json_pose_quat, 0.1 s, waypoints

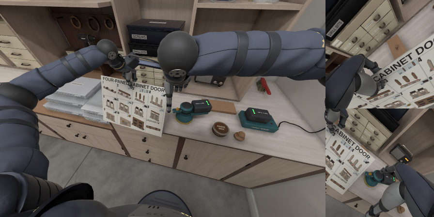R 439 48 343, 0 0 -100, 100 0 0, 96, tips 15 -12 123, 21 106 124, 4 106 125, -13 107 122, -28 104 102. L 592 290 256, -14 1 -99, -98 10 14, 2, tips 15 -40 123, 23 -57 125, 10 -57 125, -10 -43 56, -22 -41 51. Base. Head 12 47. Camera 129 17 618, 67 14 -73, 21 -98 0
{"right": {"position": [0.439, 0.048, 0.343], "rotation": [0.000, -0.707, -0.707, 0.000], "gripper": 0.096, "thumb": [0.015, -0.012, 0.123], "index": [0.021, 0.106, 0.124], "middle": [0.004, 0.106, 0.125], "ring": [-0.013, 0.107, 0.122], "little": [-0.028, 0.104, 0.102]}, "left": {"position": [0.592, 0.290, 0.256], "rotation": [0.049, 0.668, -0.740, -0.053], "gripper": 0.002, "thumb": [0.015, -0.040, 0.123], "index": [0.023, -0.057, 0.125], "middle": [0.010, -0.057, 0.125], "ring": [-0.010, -0.043, 0.056], "little": [-0.022, -0.041, 0.051]}, "base": [0.000, 0.000, 0.000], "head": [0.209, 0.821]}

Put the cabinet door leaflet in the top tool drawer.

{"right": {"position": [0.439, 0.049, 0.343]}, "left": {"position": [0.592, 0.289, 0.257], "rotation": [0.049, 0.668, -0.740, -0.056], "gripper": 0.035, "thumb": [0.014, -0.018, 0.124], "index": [0.023, -0.072, 0.125], "middle": [0.009, -0.076, 0.125], "ring": [-0.010, -0.043, 0.060], "little": [-0.021, -0.039, 0.055]}, "base": [0.000, 0.000, -0.001], "head": [0.211, 0.820]}
